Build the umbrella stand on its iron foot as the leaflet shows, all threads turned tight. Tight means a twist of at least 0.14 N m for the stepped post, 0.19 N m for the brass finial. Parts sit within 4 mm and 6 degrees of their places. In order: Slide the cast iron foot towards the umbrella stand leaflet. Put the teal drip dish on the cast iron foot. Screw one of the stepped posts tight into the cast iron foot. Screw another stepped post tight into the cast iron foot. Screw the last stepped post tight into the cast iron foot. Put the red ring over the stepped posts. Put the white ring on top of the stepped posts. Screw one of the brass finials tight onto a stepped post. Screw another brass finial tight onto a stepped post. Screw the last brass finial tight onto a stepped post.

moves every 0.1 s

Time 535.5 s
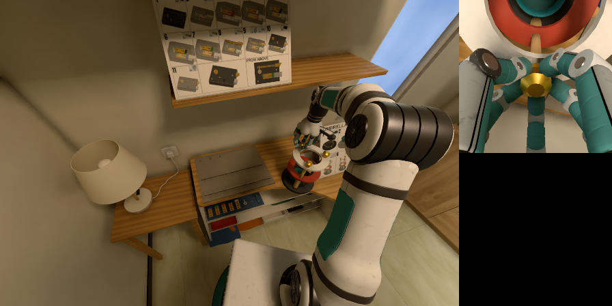C549 R588643393500600500408500539023t500481646i519494646m512516646r489516645l482495646e564543300

R500498499500552500500
R500498499500552500500
R500498499501553500500
R500498499501553500500m474467466r521468469l539510467
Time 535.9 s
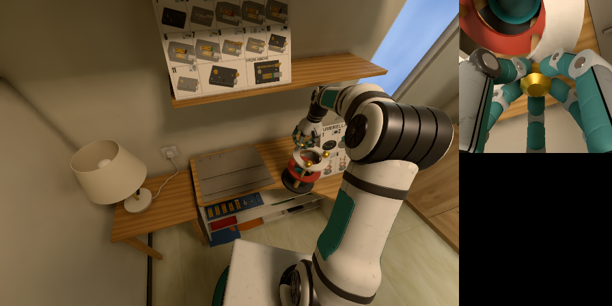C549 R588643393500600500463500593023t500481646i519494646m512516646r489516645l482495646e564543300

R500498499500553500500
R500498499500553501500
R500498499501552500500
R500498499500552500500
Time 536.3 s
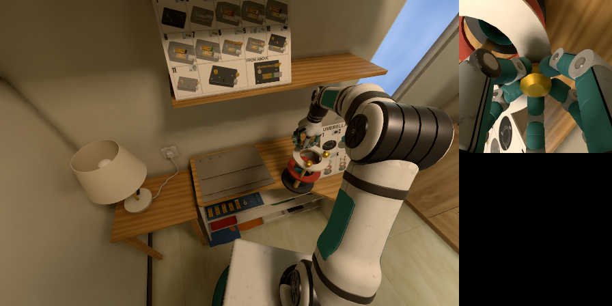C549 R588643393500600500540500592023t500481646i519494646m511516646r489516645l482494646e564543300

R500498499500553500500
R500498499500553500500
R500498499501553500500
R500497499501553500500
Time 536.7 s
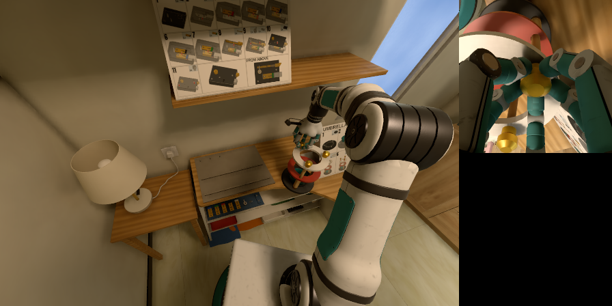C549 R588643393500600500594500535023t500481646i519494646m511516646r489516645l482494646e564543300

R500497499500553500500
R500497499500552500500i464514469m474468466
R500497499500552500500
R501497499500553500500
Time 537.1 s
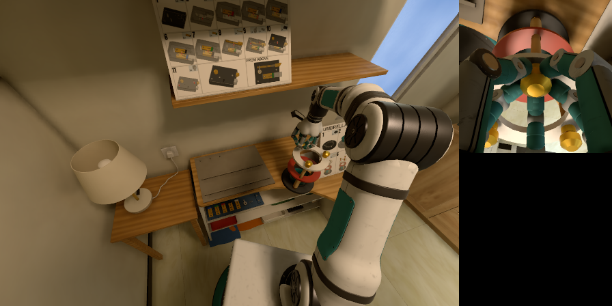C549 R588643392500600499591500458023t500481646i519494646m511516646r489516645l482494646e564543300

R501497499500553500500
R501497499501553500500
R500497499501553500500t500522487i473510480m480475479r516476480l530507479
R500497499500552500500t500507497i491503496m493492496r505492496l510502496
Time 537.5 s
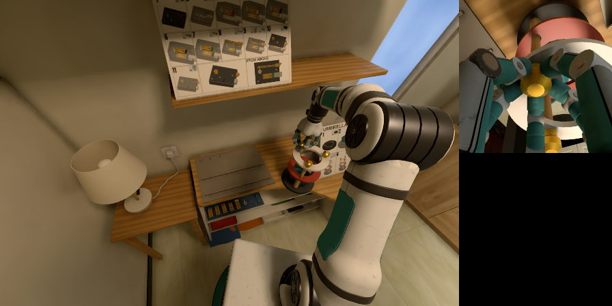C549 R588643393500600500533500406023t500481646i519494646m511517646r489516646l482494646e564543300

R501497499500549500500t500499500i500500501m499500500r500500501l500500501
R500498499500531500500i501500500m500500499r500500499l500500499
R500500499500507500500t500500499m500500499r500500499l500500499
R500500499500479500500t500500499i500500499m500500499r500500499l500500499
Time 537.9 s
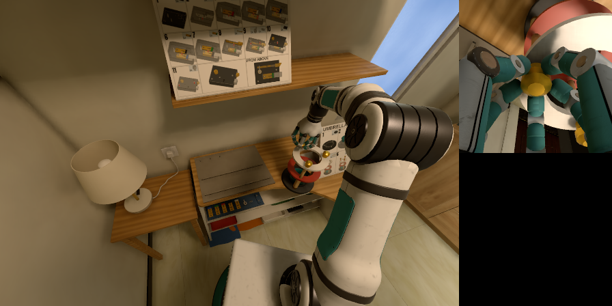C549 R588642393500600500503500400028t500479647i521494647m512519647r487518646l479494647e564543300

R501500498500458500500t500497499i502500499m501502499r498502499l498499499
R501500498500449500500t500492500i507497499m505505499r496506500l493497499
R501499499500447500500t500492500i509497499m506506499r495507500l492497499
R500499499500447500500i506497501m504504501r497505501l494498501
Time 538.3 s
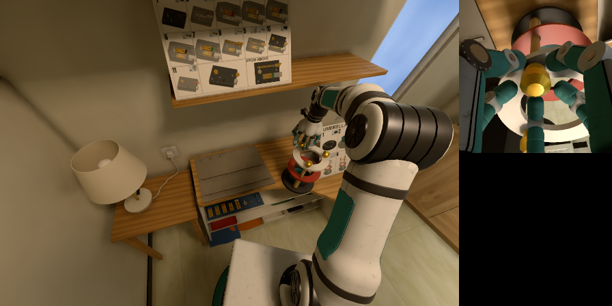C549 R588642393500600500571500429042t500471646i528492645m517523646r483523646l473491646e564543300

R500499499500447500500i502499501m502502501r499502501l497499501
R501499498500448500500
R501499498500448500500
R501499499500447500500
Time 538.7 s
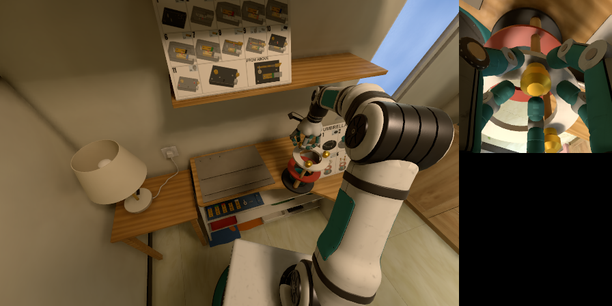C549 R588642393500600500600500501044t500470646i529491646m518525647r483525647l472491647e564543300

R500499499500447500500
R500499499500448500500
R501499499500448500500
R501499499500447500500
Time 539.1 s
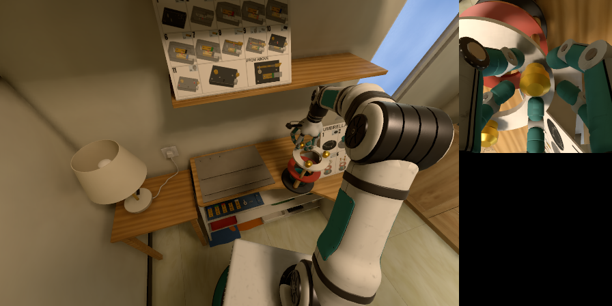C549 R588642393500600500569500572044t500470646i528491646m518525647r483525647l472491647e564543300

R501500499500447500500
R500499499500448500500
R500499498500448500500
R500499498500447500500
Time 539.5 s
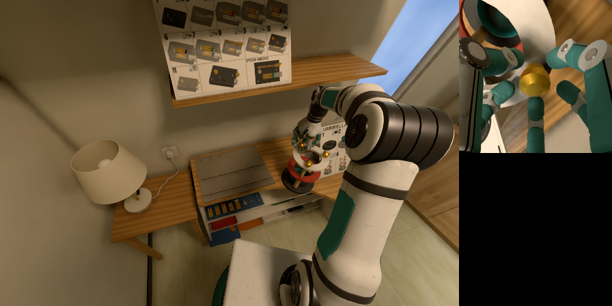C549 R588643393500600500497500600044t500470646i528491646m518525647r483525647l472491647e564543300

R501499499500447500500
R501499499500448500500
R501499499500448500500
R500499499500447500500
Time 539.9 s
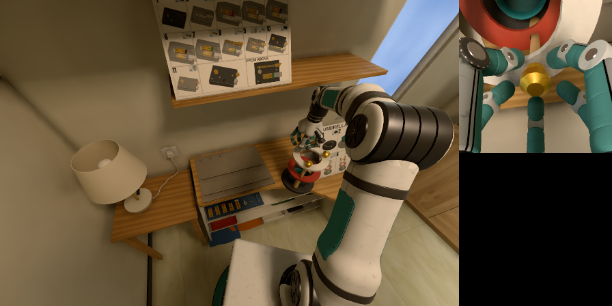C549 R588642393500600500427500568044t500470646i528491646m518525647r483525647l472491647e564543300

R500499499500447500500
R501499499500448500500
R501499499500448500500
R501499498500447500500m499499500r501498500l501500500
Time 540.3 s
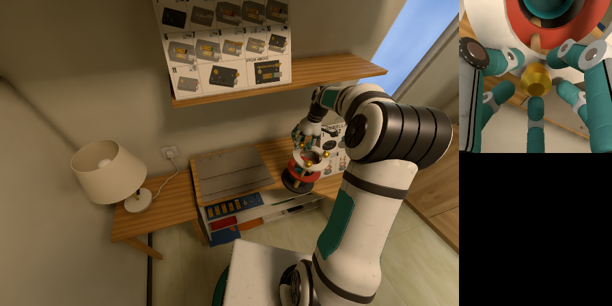C549 R588643393500600499400500495044t500470646i528491646m518524647r483524647l472491647e564544301

R500499498501447500500t500503500i496501500m497496500r503496500l505501500
R500499499501448500500t500504501r503495500l505502500
R500499499500448500500i496501500m497495500r503495500l505502500
R501499499500448500500t500505500i496501500m497495500r503495500l505502500
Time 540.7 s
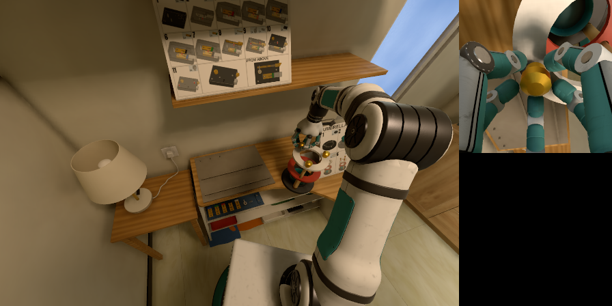C549 R588643393500600500433499425034t500474647i525492646m515520647r486519647l477493647e564544300

R501499499500461500500t500506500i496501500m497495500r503495500l505502500
R501499499500482500500t500506500i496502500m496495500r504495500l505502500
Rt500505500i495502500m499499499r501499499l506502500
Rt500500499i495502500l501500499
Rt500508496i490503495m492489493r509489493l511504494
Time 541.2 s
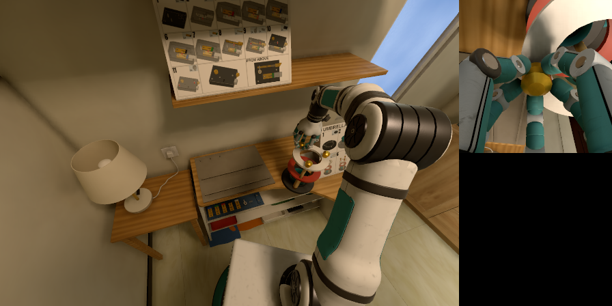C549 R588642393500600499455499411028t500479647i521493647m513518647r487517647l480494648e564544301

R501500498501514500500t500519489i475508484m482475482r519476482l526508482
R500499498501535500500t500527483i466511473m477468472r524468471l536511472
R501499499500549500500t500522487i472510480m481474479r520473478l530509479
R501498499500553500500t500523486i471511478m480474478r520473477l531510477
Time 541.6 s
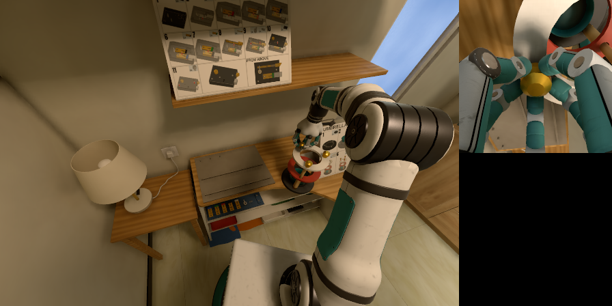C549 R588643393500600500421500439023t500480646i519493646m512516646r489515646l482494646e564543300

R501498499500553500500t500527482i466513472m477470472r522469471l536512471
R501498498500552500500t500530479i463514468m475467467r524466466l539512467
R500498498500552500500
R500498498500553500500i464514468
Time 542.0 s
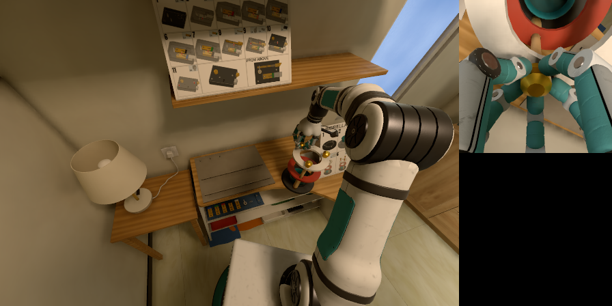C549 R588643393500600500401500514023t500481646i519493646m512516646r489515646l482494646e564543300

R500498498500553500500r524466467
R500498499500553500500
R500498499500553500500
R500498499500552500500
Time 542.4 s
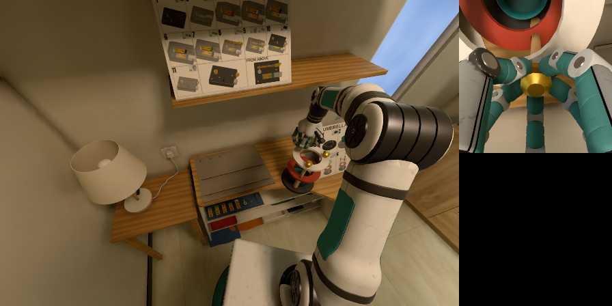C549 R588643393500600500441500581023t500481646i519493646m512516646r489515646l482494646e564543300

R500498499500552500500
R500498499500553500500
R500498499500553501500i464515468m475468468
R500498499500553501500
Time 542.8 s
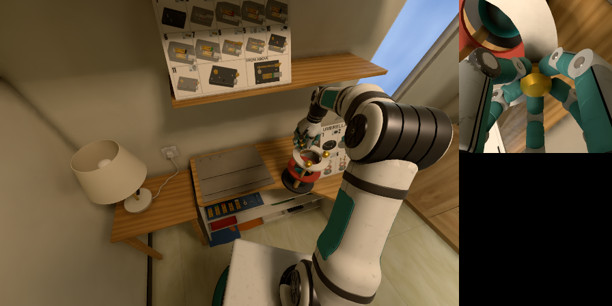C549 R588643393500600500516500599023t500481646i519493646m512516646r489515646l482494646e564544300

R500498499500553500500
R500497499500552500500
R500497499500552500500
R500497499501553500500
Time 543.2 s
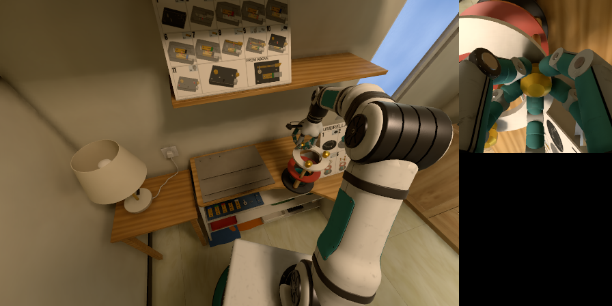C549 R588643392500600499581500558023t500481646i519493646m512516646r489515646l482494646e564544300

R500497499501553500500
R500497499500553500500
R500497500500553500500
R500497500501553500500
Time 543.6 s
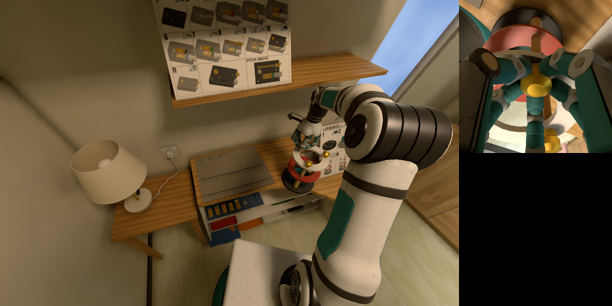C549 R588643392500600499598499482023t500481646i519494646m512516646r488515647l482494646e564543300

R501497499501552500500
R501497499501552500500
R501497499500553500500
R501497499500553500500t500518489i476510483m483479484r516477483l526508483
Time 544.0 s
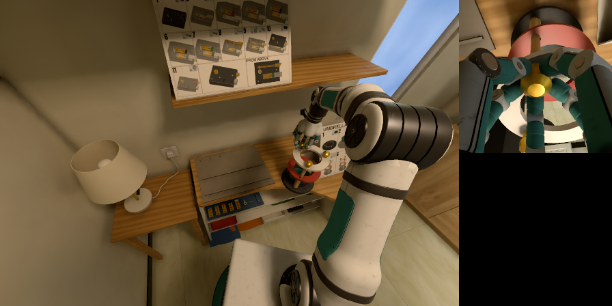C549 R588643392500600499556499417023t500481646i519494646m512516646r489515647l482494646e564544300

R501497499501553500500t500503499i495502498m497496498r503495498l505501498
R501497499501546500500t500499500i501500500m501500500r499500500l499500500
R501498499500526500500
R501500499500502500500t500500499i500500499m500500499r500500499l500500499
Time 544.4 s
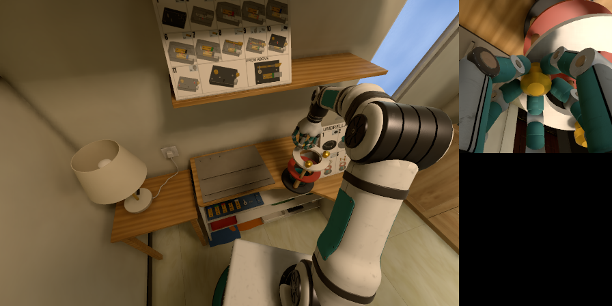C549 R588643393500600500497500400028t500479647i521493647m514518647r487517648l479494647e564544300

R500500499500475500500t500500499i500500499m500500499r500500499
R500500499500456500500t500496499i503499499m501503499r498502499l498499499
R500500498500449500500t500491500i508497500m504506499r496507499l492497499
R501499498500449500500t500492501m505507500r495508499l491497500
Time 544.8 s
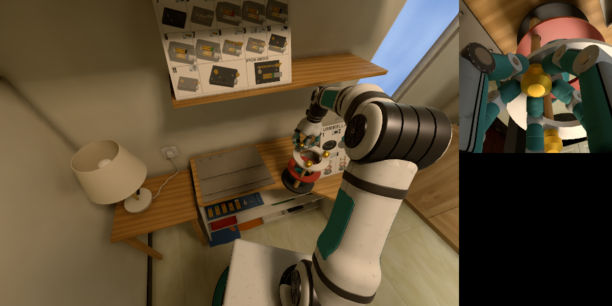C549 R588643393500600500549500413034t500474646i524492646m515520646r485520646l477493646e564544300

R501499499500449500500t500496501i505499501m503504501r497505500l494498501
R501499499500449500500
R500499499500449500500
R500499498500449501500
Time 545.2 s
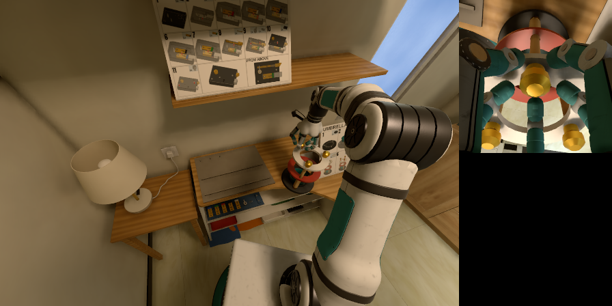C549 R588643393501600500596499472044t500470647i529491647m518524647r482525646l471491647e564543300

R501499498500449501500
R501499499500449500500
R500499499500449500500
R500499499500449500500
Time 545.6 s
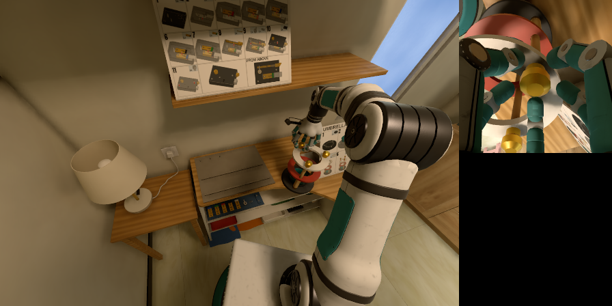C549 R588643393500600500588500547044t500470647i529491647m518524647r482525646l471491647e564543300

R501499499500449500500
R501499499500449500500
R501500499500449500500
R501499499500449500500
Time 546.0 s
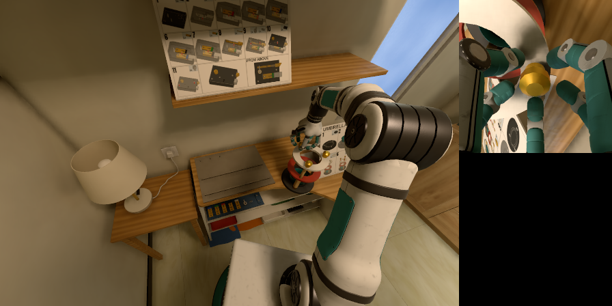C549 R588643393500600500530500595044t500470647i529491647m518524647r482525646l471491647e564544300

R500499498500449500500
R500499498500449500500t500503500i498501500m498497500r501498500l503501500
R500499499500449500500t500505500i495501500m497495500r503496500l505502500
R501499499500449500500t500505500i495501500m497495500l506502500
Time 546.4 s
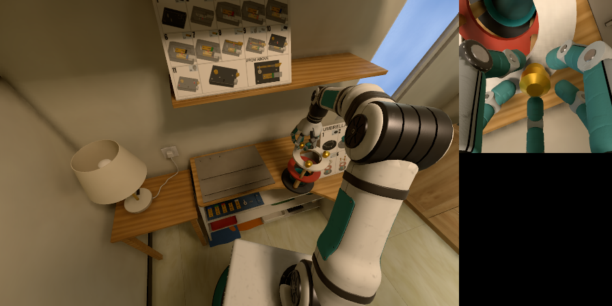C549 R588643393500600500455500589040t500473647i527491647m516522647r483523647l473492647e564543300

R501499499500449500500t500505500i495501500m496495500r503496500l506502500
R501499499500455500500t500505500i495502500m496495500r503496500l506502500
R500499499500474500500t500505500i495502500m496495499r503496500l506502499
Rt500503500i495502500m498497499r503496500l506502499
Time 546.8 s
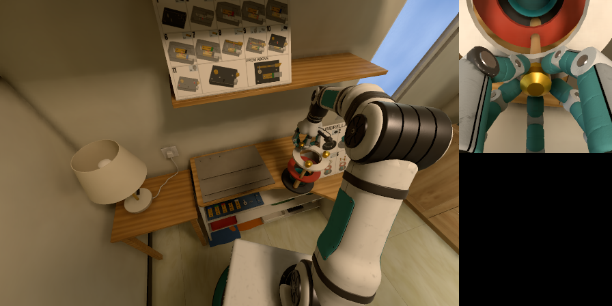C549 R588643393500600500412500548028t500478647i521493647m512518648r486518647l479494647e564544300

Rt500500499i499500499m500499499r503496500l501500499
Rt500503498i496501498m498496498r502498499l504501498
R500500499500506500500t500516492i480506488m488482488r511485489l521507488
R501499498500524500500t500526484i467511476m479471475r519474476l534511475
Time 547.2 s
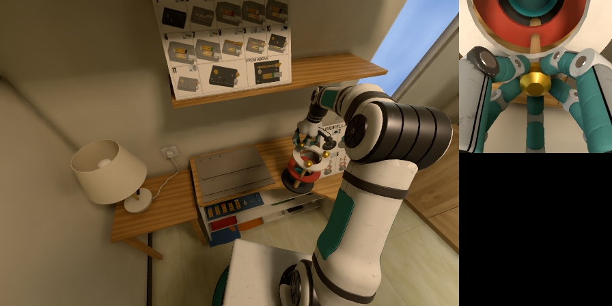C549 R588643393500600500414500550025t500479647i520493646m512517647r488516646l480494647e564544301

R501499498500541500500t500531479i461513467m476466466r523468468l540513466
R500498499501548500500l540511467
R500498499501549500500i462513468
R500498499500549500500m476467467l539509467
